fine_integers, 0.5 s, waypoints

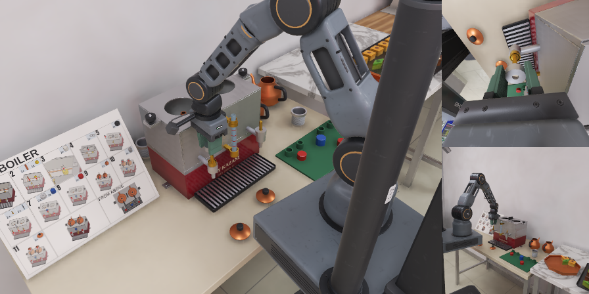R 440 143 950, 0 0 -100, 100 7 0, 33. Base. Camera -268 540 1604, 66 -40 -63, -55 -83 -5
43981,14269,95036,21387,23008,-16,3334,0,0,0

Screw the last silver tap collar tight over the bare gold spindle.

43842,14191,93407,21392,23002,-16,0,1,-1,-3
